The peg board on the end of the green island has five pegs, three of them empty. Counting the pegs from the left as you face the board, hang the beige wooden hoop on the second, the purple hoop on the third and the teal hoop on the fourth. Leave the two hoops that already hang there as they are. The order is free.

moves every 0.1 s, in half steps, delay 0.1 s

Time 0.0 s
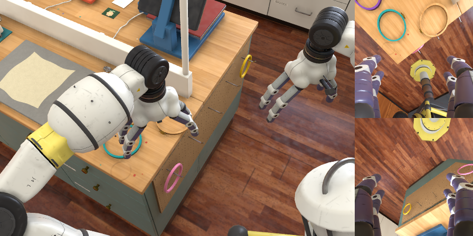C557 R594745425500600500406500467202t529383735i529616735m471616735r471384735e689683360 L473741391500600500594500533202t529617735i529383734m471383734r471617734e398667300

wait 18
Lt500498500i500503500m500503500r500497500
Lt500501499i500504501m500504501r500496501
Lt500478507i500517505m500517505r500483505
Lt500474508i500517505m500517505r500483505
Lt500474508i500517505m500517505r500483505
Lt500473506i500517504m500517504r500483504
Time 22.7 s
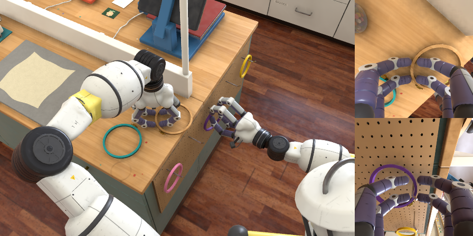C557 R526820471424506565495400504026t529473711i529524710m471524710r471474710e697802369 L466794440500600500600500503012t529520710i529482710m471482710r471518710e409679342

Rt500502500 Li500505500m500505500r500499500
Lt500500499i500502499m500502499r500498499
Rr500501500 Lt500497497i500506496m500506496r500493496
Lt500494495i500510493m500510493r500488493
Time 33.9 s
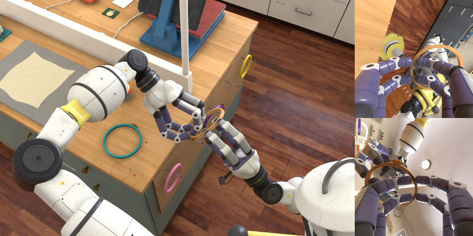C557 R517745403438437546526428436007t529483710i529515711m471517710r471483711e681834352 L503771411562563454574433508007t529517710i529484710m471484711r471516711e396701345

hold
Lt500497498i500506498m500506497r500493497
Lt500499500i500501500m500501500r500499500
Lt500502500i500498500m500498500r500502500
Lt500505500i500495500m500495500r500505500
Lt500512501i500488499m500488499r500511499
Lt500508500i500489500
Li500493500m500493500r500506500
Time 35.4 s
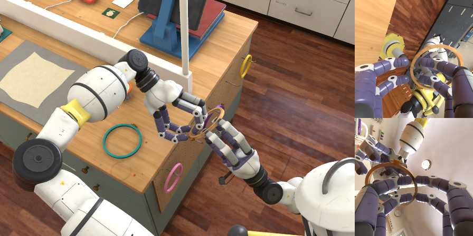C557 R517745403438437546526428436006t529483710i529515711m471517711r471483711e681834352 L503771411562563454574433508029t529527711i529473710m471473710r471527711e396701345

R517524492497498498500 L473474513504502505500
R525540490492496495500 L461466513506502509500
R534556491486494491500e563502483 L450464511512502515500
R538576496480490487500e582494483 L442466506517502522500
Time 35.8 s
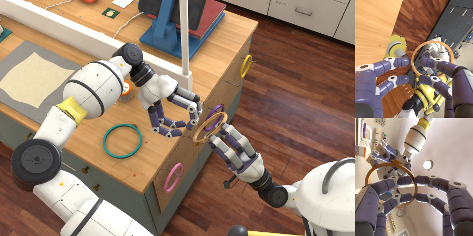C557 R521752401435440548525424439006t529483710i529515711m471517711r471483711e686836350 L496766414560567456576436505029t529527711i529473710m471473710r471527711e396699344

R538586503476488485500e588484487 L435472502521502527500
R532598509473486483500e586476491 L433484498523502531500
R524598515471488482500e575468498 L432500495524504534500
R518602521470488481500e566460504 L434514492525504535500
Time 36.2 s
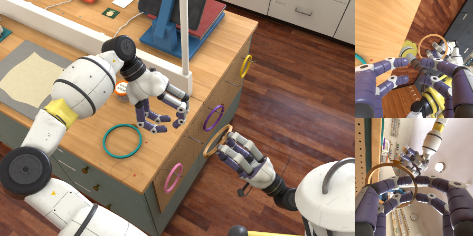C557 R528771402426457551520413456006t529483710i529515711m471517711r471483711e703834347 L482762414546582467587450497029t529527711i529473710m471473710r471527711e394693336

R512602526470490481500e553454514 L434524489525504535500e481488455
R502600534470492484500e539446525 L431534490524504534500
R490600541468492482500 L427540492524504534500
R483592546471494482500 L425542491524504534500
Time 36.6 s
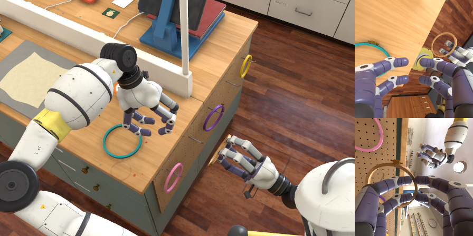C557 R529793408419477553513403477006t529483710i529515711m471517711r471483711e714827348 L467768413526595482595472488029t529527711i529473710m471473710r471527711e390691326

R476582549474494481500e496428552 L425542491522504533500
R473570547476496482500e488424556 L432536492521502527500
R475546539480498487500e484430551 L447524495515502521500
R483530527486498489500 L463514495511502516500
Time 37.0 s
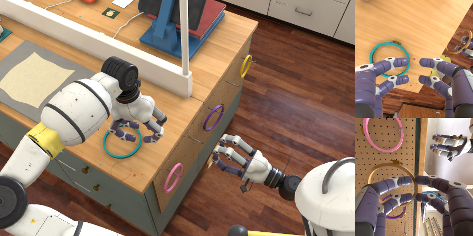C557 R524810417415494552504400495006t529483710i529515711m471517711r471483711e713817355 L452776413506600496598494484029t529527711i529473710m471473710r471527711e384693317

R490514515493500493500 L479508499
R496504507 L491502499
L497500501501500503500
Ri500488492r500514491 L500500500
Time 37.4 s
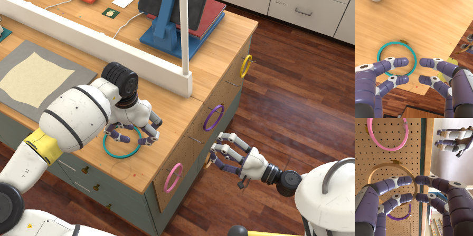C557 R522813420415499552501400499006t529483710i529515711m471517711r471483711e711812359 L447778412501600500599499483029t529527711i529473710m471473710r471527711e382694314

hold
hold
R481500512 L500512500
R459500524 L500524500
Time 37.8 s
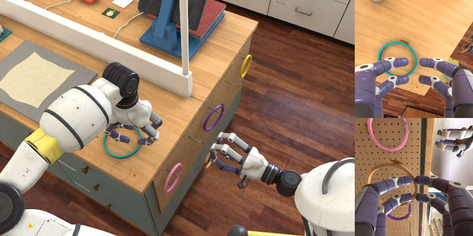C557 R522813420415500552500400500006t529483710i529515710m471517711r471483711e711810360 L447778412500600500599500483029t529527711i529473710m471473710r471527711e383694314

R441500534 L497538501
R436500538e435490528 L498542499
R444504536e440490524 L498538499
R452510531e450498516 L498536499
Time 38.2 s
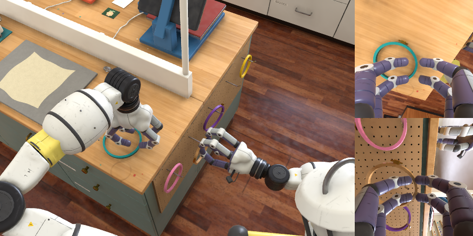C557 R510813427414499552501400499006t529483710i529515710m471517711r471483711e700811364 L447786412499600500599501483029t529527711i529473710m471473710r471527711e382695315

R468522520e465512504 L500532500
R482528510e477520495 L500530500
R494526506e489520491 L498522499
R495520504e493516493 L500514500
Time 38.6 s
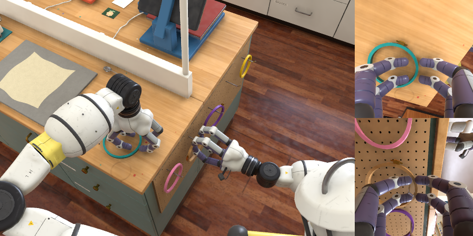C557 R504818431414499552500400500006t529483710i529515710m471517711r471483711e692813365 L447792412499600500599501483029t529527711i529473710m471473710r471527711e381698316

Re496508495 L500508500
hold
hold
R500502500498500499500
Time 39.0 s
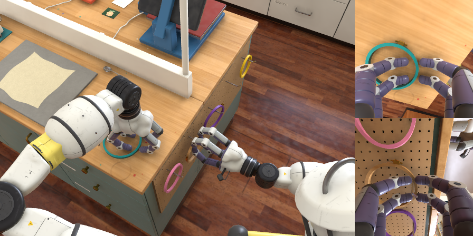C557 R503819431415499552500400499006t529483710i529515710m471517711r471483711e691815363 L447793412500600500599500483029t529527710i529473710m471473710r471527711e380699315

hold
hold
Rt501504498i500491494m500491496r500511493 Lt500494500i500505500m500505500r500495500
Rt500501499i500497498m500497499r500504498
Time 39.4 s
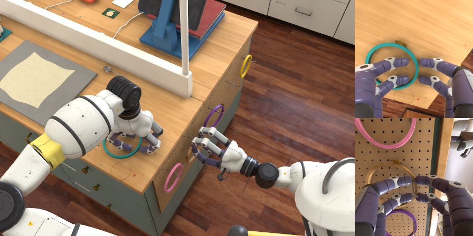C557 R503820431415500552500400500006t529483710i529515710m471517711r471483711e691815364 L447793412500600500599500483028t529527710i529473710m471473710r471527710e380699315

Rt500499500i500501500m500501500r500499500 Li500505500m500505500r500495500
Rt500497500i500503500m500503500r500497500 Lt500497500i500505500m500505500r500495500
Rt500495500i500506500m500506500r500494500 Li500505500m500505500r500495500
Rt500490500i500512500m500510500r500489499 Lt500497500i500505500m500505500r500495500
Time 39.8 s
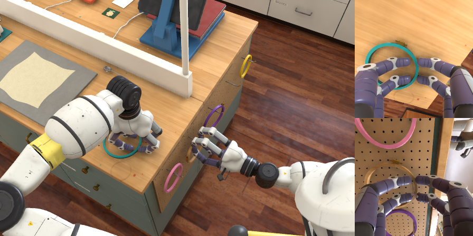C557 R503820431415500552500400500010t529481711i529517710m471519711r471482711e691815364 L447793412500600500599500483016t529520710i529479710m471479710r471520710e380699315

Rt500493500i500509500m500508500r500492499 Lt500497500i500505500m500505500r500495500
Rm500504500 Lt500496500i500505500m500501500r500500501
Rm500501500r500499500 Lt500496500i500505500r500501500
Lt500500499i500502498m500503498r500497498
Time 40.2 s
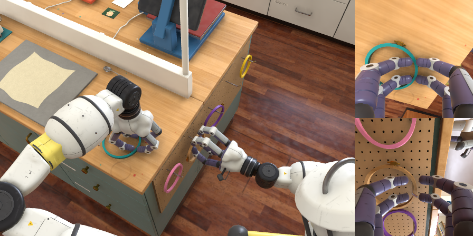C557 R504820431415500552500400500028t529473711i529526710m471527711r471473710e691814364 L447793412500600500599500483008t529517711i529484711m471482711r471518711e380699315

Lt500498497i500506496m500508496r500492496
Lt501494496i500511494m500512494r500487494
L500500500t500493496i500512494m500513494r500487494
hold
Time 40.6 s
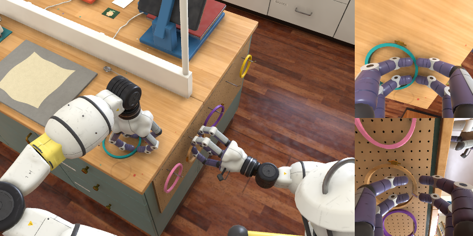C557 R504820431415500552500400500028t529473711i529526710m471527711r471473710e691815364 L447793412500600500599500483007t530517710i529485711m471483711r471517710e380699315

R503500499
R514500492 L500494500
R526500485 L500488500r500487493
R538500477 L500478500i500512493m500513493
R546500472 L500474500
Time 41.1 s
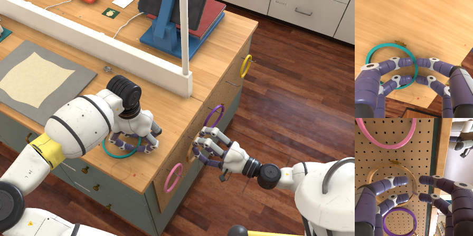C557 R506820430415500552500400500028t529473711i529526710m471527711r471473710e694815363 L447792412500600500599500483007t529517710i529485711m471483711r471517711e381698315

R551500471 L502470501
R552500469498498503500e554512475 L506466499499502497500
R547500475496496507500e549526467 L515458495497508493500
R537500479493494512500e539546456 L527448491498512489500
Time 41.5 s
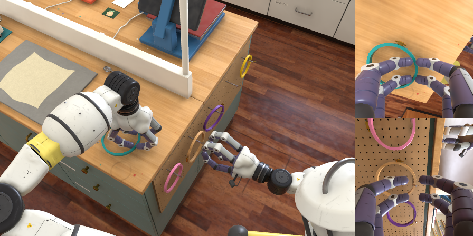C557 R516819424415500552500400501028t529473711i529526710m471527711r471473710e704815359 L447786412501600501598499483007t529517710i529484711m471483711r471517710e381697314

R529494488487494520500e525566445 L541436491497518482500
R523488493484492525500 L551430487498524477500
R518482497483490527500 L553434486497528475500
R517474499482488529500 L559440485498528473500
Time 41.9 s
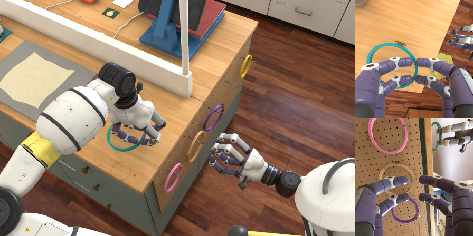C557 R523818420413495549511401510028t529473711i529527710m471527711r471473710e710824351 L455774410513599499595488470007t529517710i529484711m471483711r471517710e380698312

R517464499482488529500 L559450485499528471500
R515456502482488529500 L556460486500528469500
R513448501480488528500 L556468486502526471500
R512444503479486529500 L556474486503526469500
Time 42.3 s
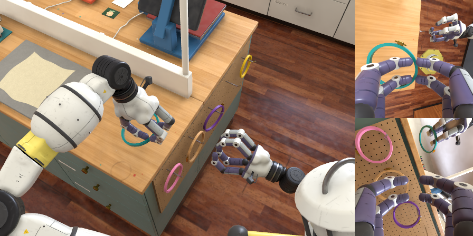C557 R526810420411485542527407525028t529473711i529527710m471527711r471473710e710836341 L468763406530595495583471452007t529517710i529484711m471483711r471517710e379700313

R511438502480486528500 L557480484506526468500
R510438504480484528500 L556486486506526468500
R509434501481484526500 L555492485507524467500
R511434502480484525500 L560494484510524466500
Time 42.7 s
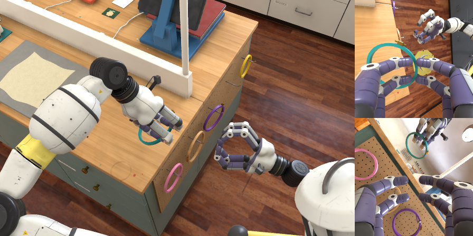C557 R528798420410475536540419543028t529473711i529527710m471527711r471473710e707841337 L480758403547588491565458436007t529517710i529484711m471483711r471517710e377705313

R509430501480482525500 L562500480510522466500e480554502
R507432500481480523500 L563500478511520467500
R508432498481480523500e476510501 L566504478512520465500
R508434495481480523500e473510502 L567504476515520465500
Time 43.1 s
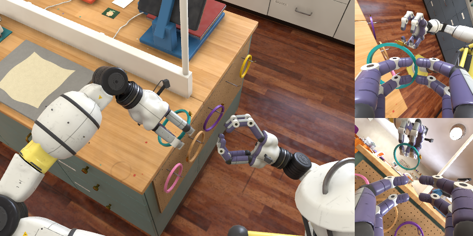C557 R530784420411465528545434560028t529473711i529527710m471527711r471473710e705841339 L494757399563576488544452424007t529517710i529484711m471483711r471517710e374714314

R508440495479478522500 L571506474515518465500
R508440498479478522500 L574506473515518465500
R508446495483480520500 L569504473516516467500
R504460493486484515500 L559504478513512472500
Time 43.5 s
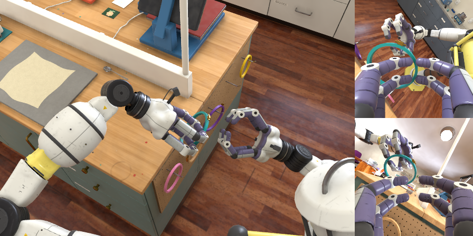C557 R532770418413455521543451576028t529473711i529527710m471527711r471473710e701840341 L509757394577562485521453414007t529517710i529484711m471483711r471517710e372721315

R503474495491488511500 L541502483508506479500
R502484497495492508500 L525502490504504486500t500494497i500512492m500514491r500488494
L511502493503502492500
R500498500
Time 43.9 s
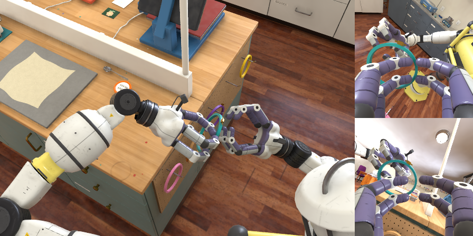C557 R533763417415450516539461584028t529473711i529527710m471527711r471473710e699840342 L519757390584552483509457410007t529517710i529484711m471483711r471517710e371724315

hold
hold
R482490503
R464478505
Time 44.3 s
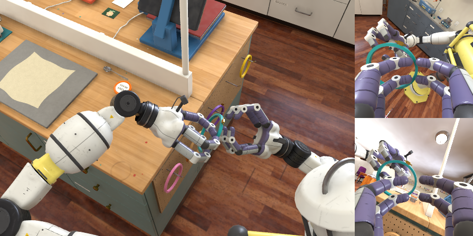C557 R533763417415449516539461584028t529473711i529527710m471527711r471473710e699840342 L519757390584551484508458410007t529517710i529485711m471483711r471517710e371725315

R451470507 L500500500
R454472506
R465480506
R476488504
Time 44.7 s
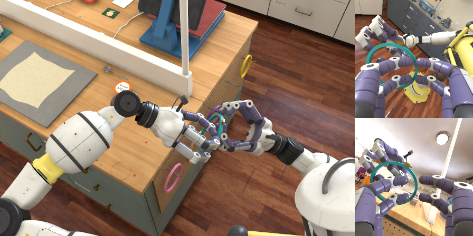C557 R525758418416449515539461584028t529473711i529527710m471527711r471473710e691838347 L519757390584551484508457410007t529517710i529485711m471483711r471517710e371725315

R489492502
hold
hold
R500502500
